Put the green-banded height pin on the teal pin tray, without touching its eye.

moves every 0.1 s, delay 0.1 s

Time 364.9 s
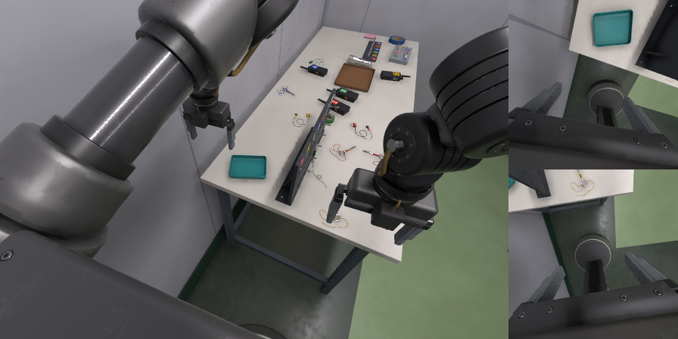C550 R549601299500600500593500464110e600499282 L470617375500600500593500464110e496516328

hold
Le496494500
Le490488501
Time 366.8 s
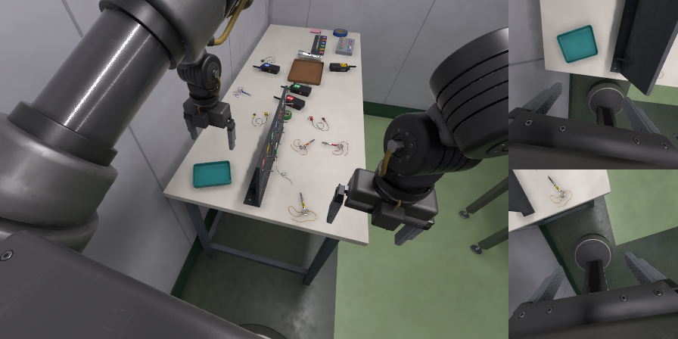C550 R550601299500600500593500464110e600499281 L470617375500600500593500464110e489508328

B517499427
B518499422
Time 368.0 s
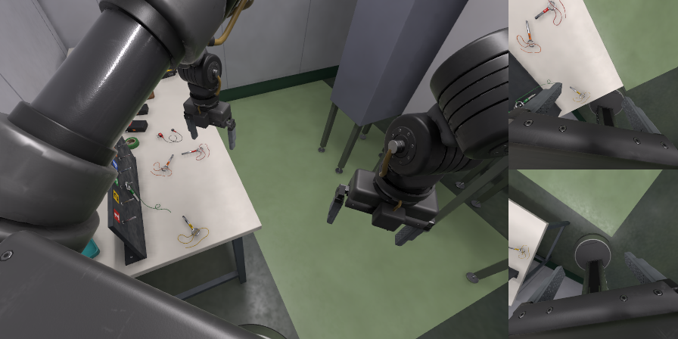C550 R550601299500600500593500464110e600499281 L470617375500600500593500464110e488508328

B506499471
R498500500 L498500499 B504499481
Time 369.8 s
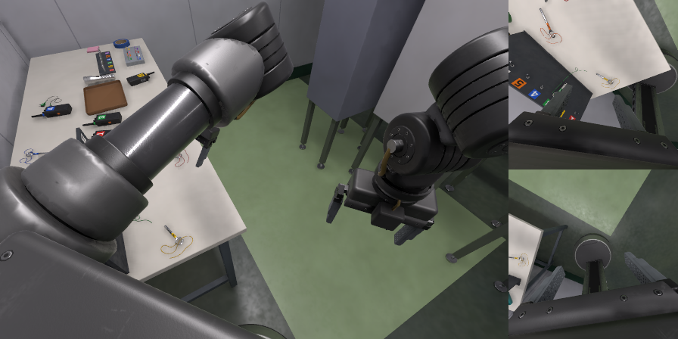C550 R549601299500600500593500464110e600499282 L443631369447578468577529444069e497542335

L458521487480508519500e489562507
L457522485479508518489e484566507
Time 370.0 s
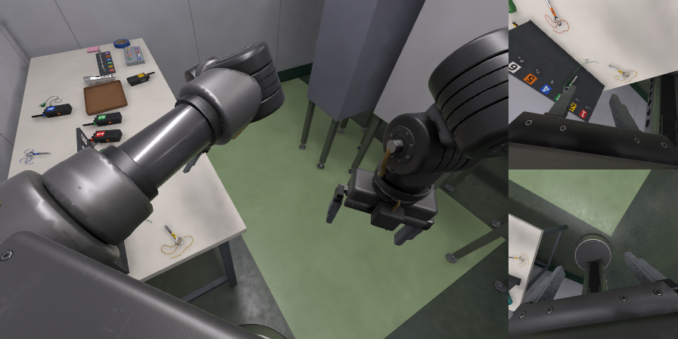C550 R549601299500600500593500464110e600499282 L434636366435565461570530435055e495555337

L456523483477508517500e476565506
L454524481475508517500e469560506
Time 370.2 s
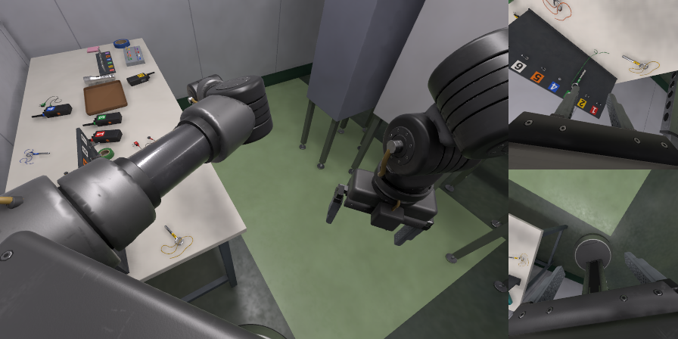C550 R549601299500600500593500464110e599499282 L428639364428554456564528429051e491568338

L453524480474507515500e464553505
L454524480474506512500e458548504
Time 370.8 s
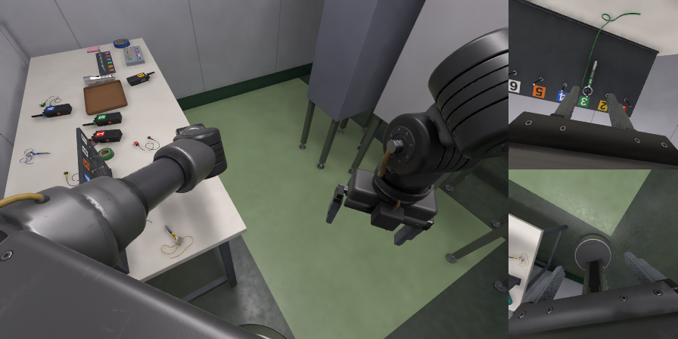C550 R549601299500600500593500464110e600499282 L404652353415514449552503415051e469593340

L494503497496501500500
hold
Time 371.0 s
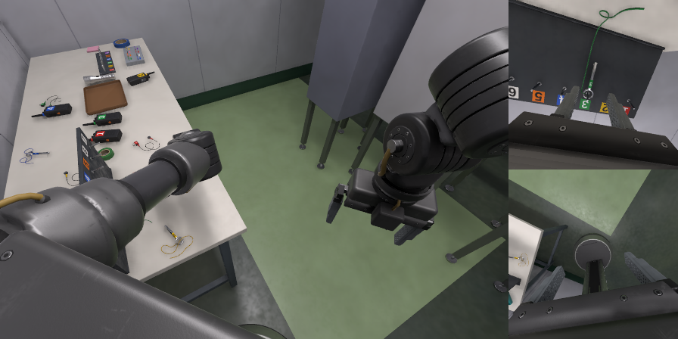C550 R549601299500600500593500464110e600499282 L402653353415512449551500414051e467595340

L500500499500500500500
hold
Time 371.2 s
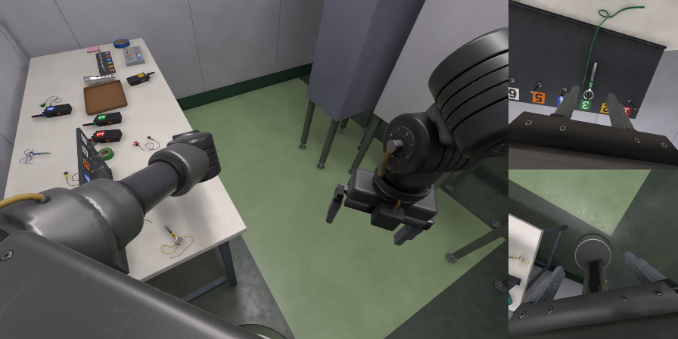C550 R549601299500600500593500464110e600499282 L402653353415512449551500414051e467595340

hold
L497502499500500500493
L493505498
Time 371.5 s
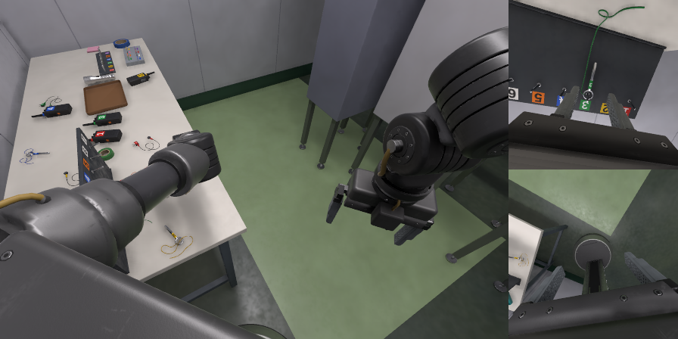C550 R549601299500600500593500464110e600499282 L402653352415512449551500414050e466595340

L486509495500500501493
L481511492499500502493
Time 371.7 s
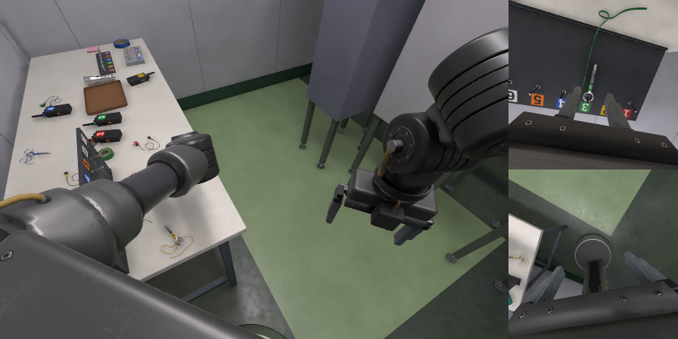C550 R549601299500600500593500464110e599499282 L399655352415512449551500414043e464597340

L480509490499500502500
L482506491499500502493
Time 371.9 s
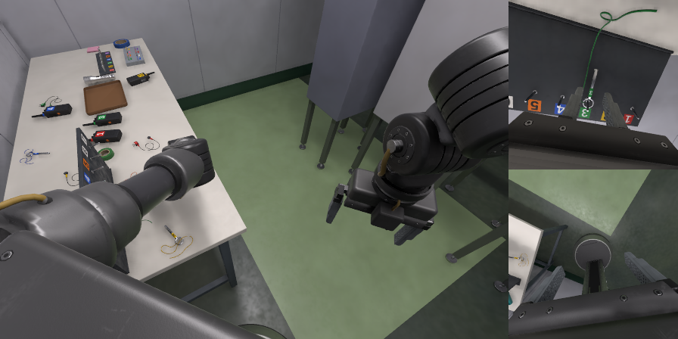C550 R549601299500600500593500464110e600499282 L394657349415509449551500414031e462600339

L486504492
L488502493500500500493
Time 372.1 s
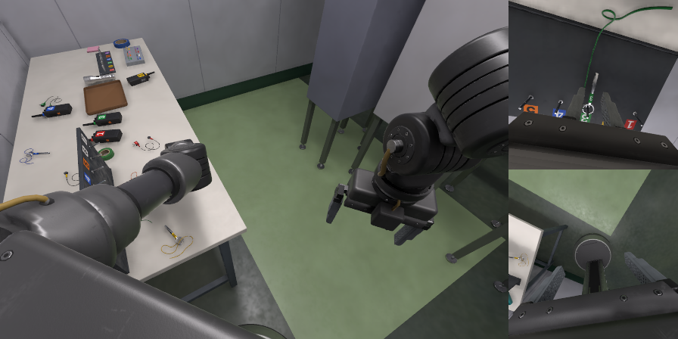C550 R549601299500600500593500464110e600499282 L391658348415509449552500414024e461602338

L489502493
L490501494500500500497
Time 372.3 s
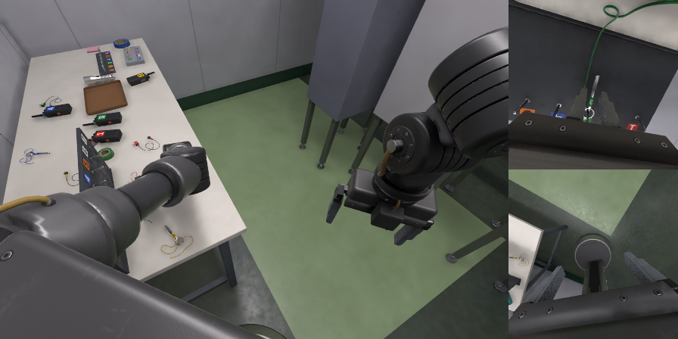C550 R549601299500600500593500464110e600499282 L389658346415509449552500414020e460603337

L491501494
L493501495
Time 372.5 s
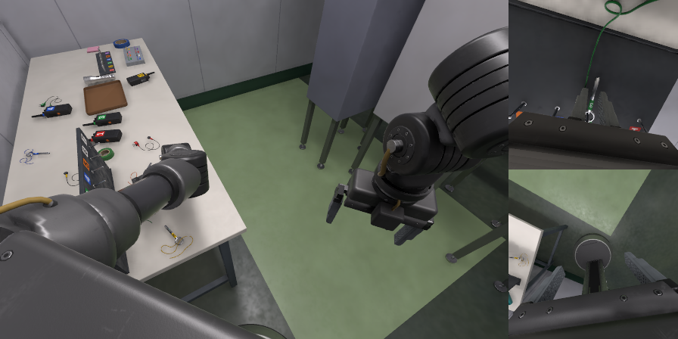C550 R549601299500600500593500464110e600499282 L388658345415509449552500414020e460605336

L496500497
L499500499
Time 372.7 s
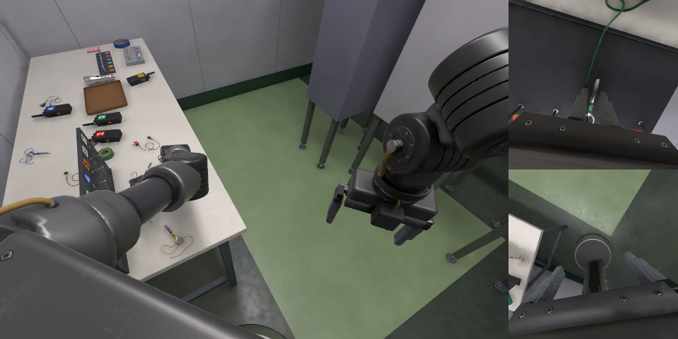C550 R549601299500600500593500464110e600499282 L387658345415509449552500414020e460605335

hold
L500500500500500500493
hold
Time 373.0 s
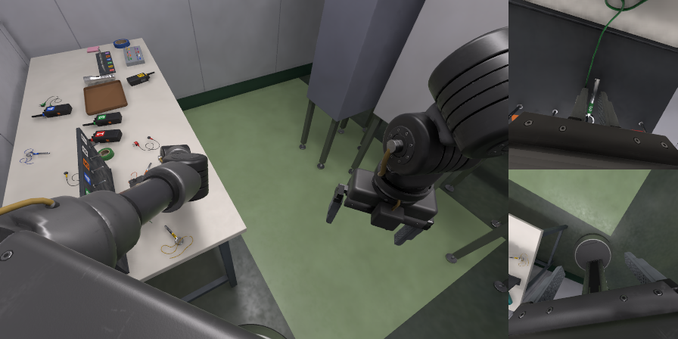C550 R549601299500600500593500464110e600499282 L387658345415509449552500414020e460605335

hold
L500500500500500500495
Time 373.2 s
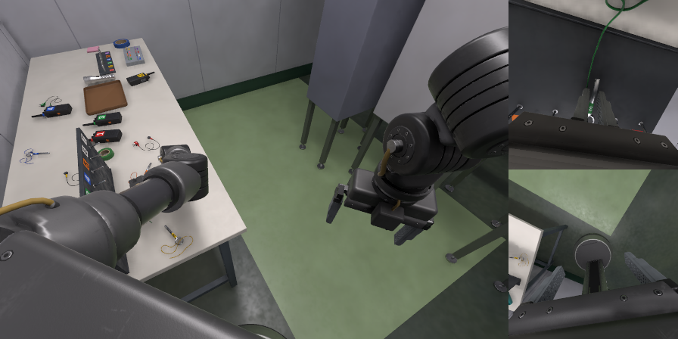C550 R549601299500600500593500464110e600499282 L387658345415509449552500414013e460605335

hold
L500500500500500500497
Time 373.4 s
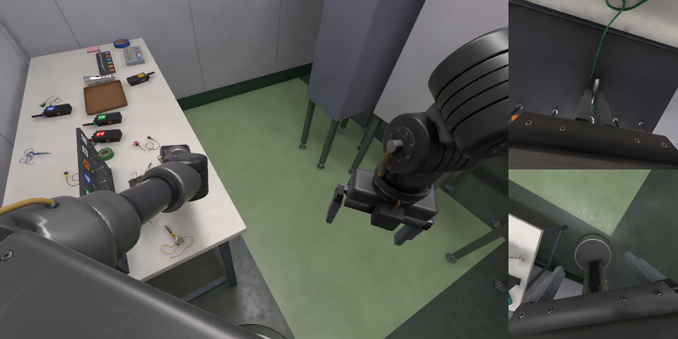C550 R549601299500600500593500464110e600499282 L387658345415509449552500414007e460605335

hold
hold
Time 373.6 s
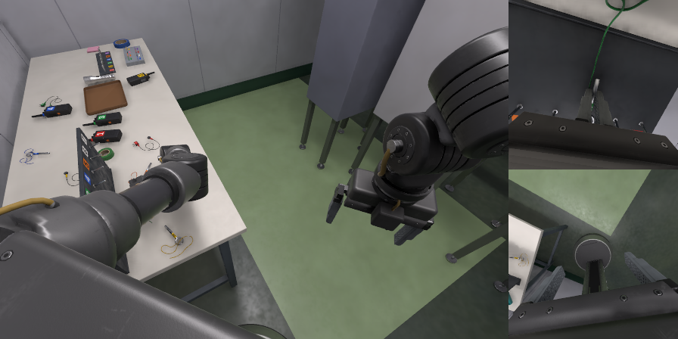C550 R549601299500600500593500464110e600499282 L387658345415508449552500414007e460605336

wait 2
L503497501
L505495503
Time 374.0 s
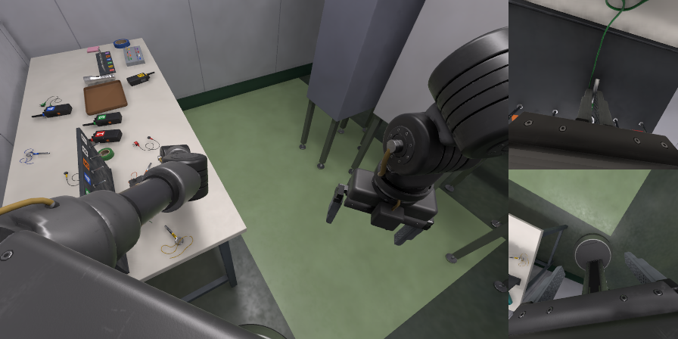C550 R549601299500600500593500464110e600499282 L387658345415509449552500414007e461605335

L509493505
L513493507
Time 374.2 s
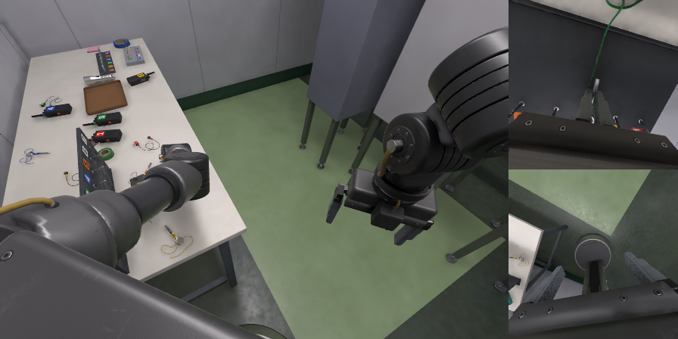C550 R549601299500600500593500464110e600499282 L389656346415508449552500414007e461604336

L520490511
L524485514
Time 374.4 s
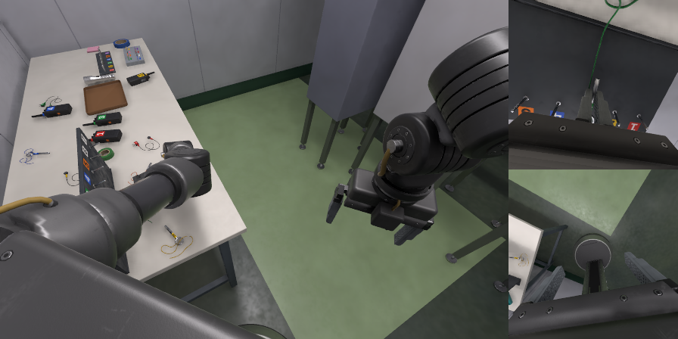C550 R549601299500600500593500464110e600499282 L394654349415509449551500414007e463601338

L522471516501500500500
L518456516502500501500e530476503
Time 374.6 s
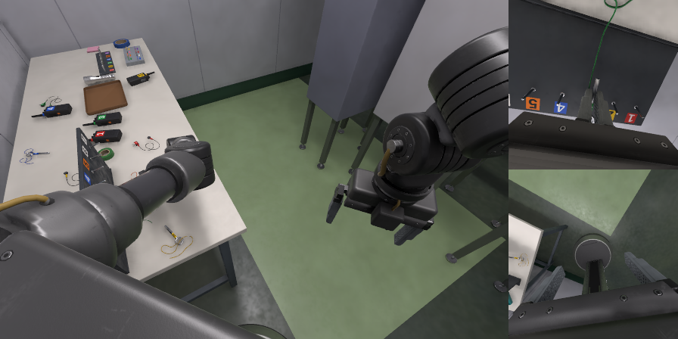C550 R549601299500600500593500464110e600499282 L397650351415509449551500414007e466597339

L512444514508499505500e538476498
L508438512515498508500e537478496
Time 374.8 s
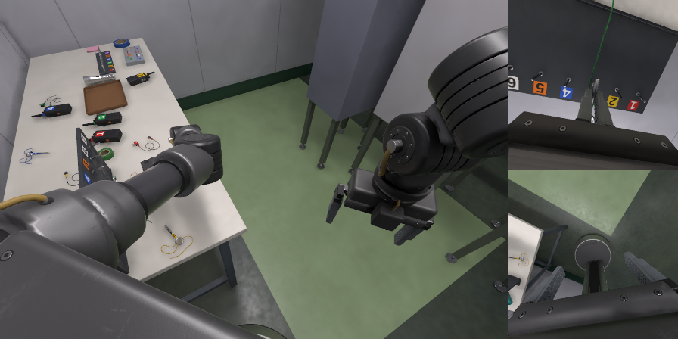C550 R549601299500600500593500464110e600499282 L400636355415509449552509415007e474592339

L503437511523497512500e532479495
L500438510530496515500e528477496
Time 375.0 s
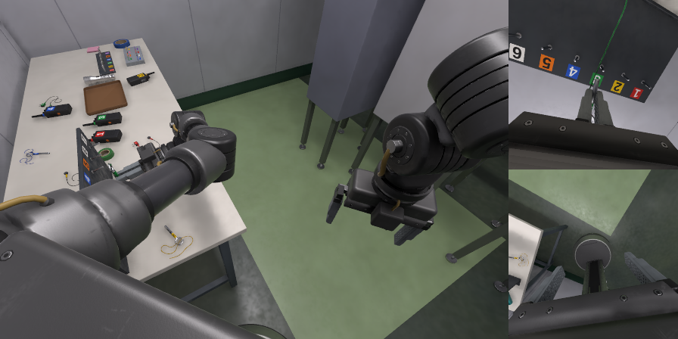C550 R549601299500600500593500464110e599499282 L400623357415511449552529420007e480588338

L498445507534495516500
L496450505536494517500
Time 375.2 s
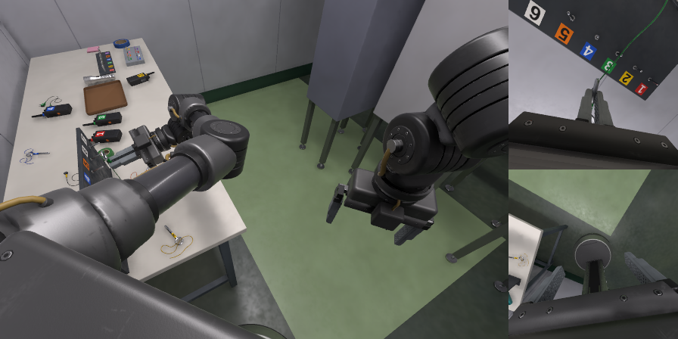C550 R549601299500600500593500464110e600499282 L400612359415515449551553432007e485583337

L495454503537493516500
L495455502537492515500
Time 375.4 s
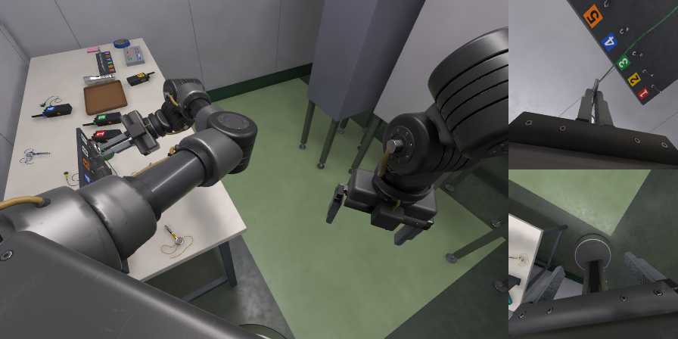C550 R549601299500600500593500464110e600499282 L399605359416518449548570447007e488578337

L493457500537491514500
L491457499537490513500
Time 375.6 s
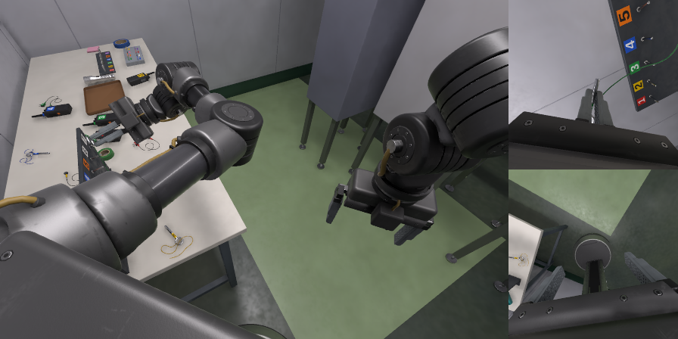C550 R549601299500600500593500464110e600499282 L397594359418526449541588477007e490572338

L490459498536489512500
L489460496535488511500
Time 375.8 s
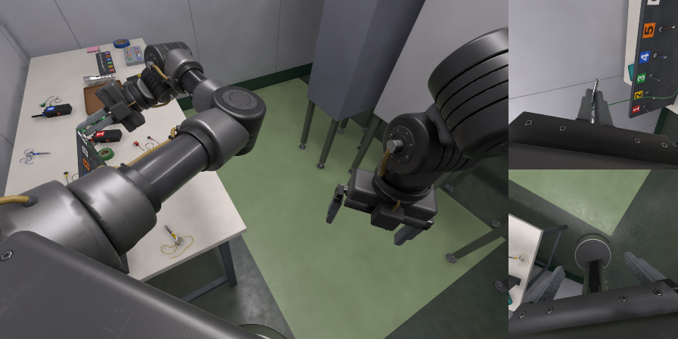C550 R549601299500600500593500464110e600499282 L395585359419532450535594504007e491565339

L486461493535487511500
L484462489535486511500
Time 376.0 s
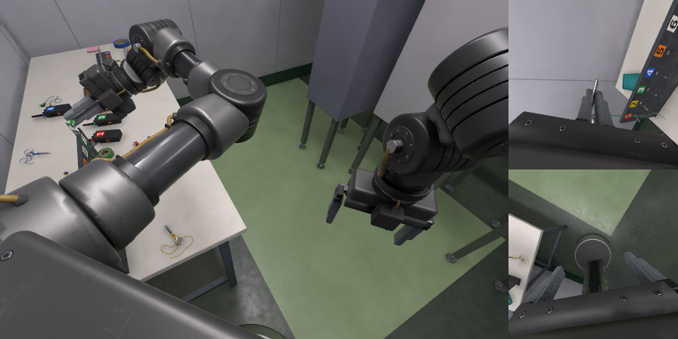C550 R549601299500600500593500464110e600499282 L393579358421537451528593525007e490558340

L481466486535484510500
L477469482534482510500
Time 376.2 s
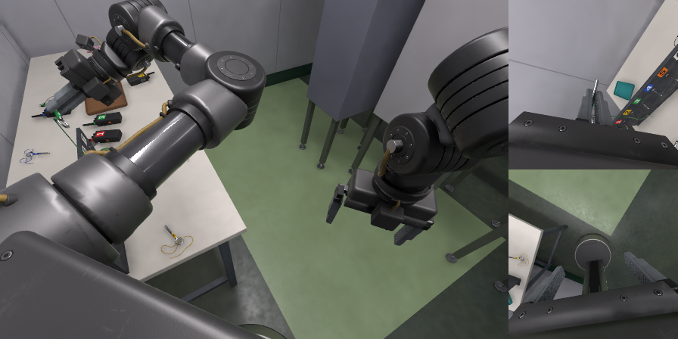C550 R549601299500600500593500464110e600499282 L389572355423544453518585550007e489551341

L474475478533481509500
L472482475533481509500
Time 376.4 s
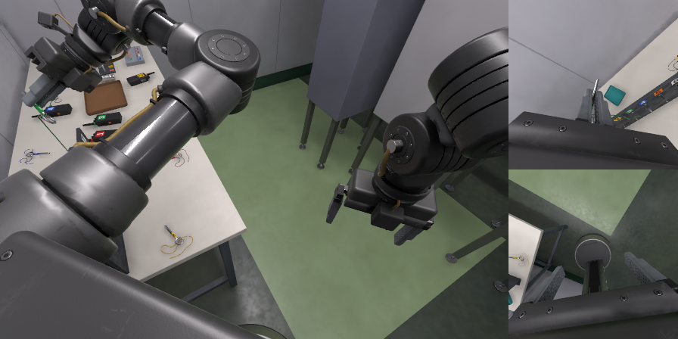C550 R549601299500600500593500464110e600499282 L382566349428552454501566575007e486544342

L471490472532480509500
L471497470532478508500
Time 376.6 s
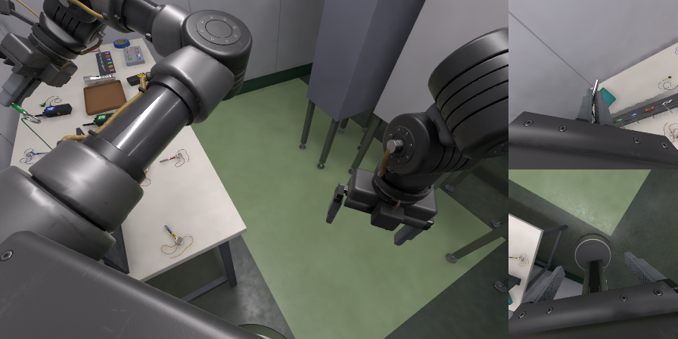C550 R549601299500600500593500464110e600499282 L378564345430557456489552585007e483539344

L472506470531477508500
L473514470530475507500e475480507
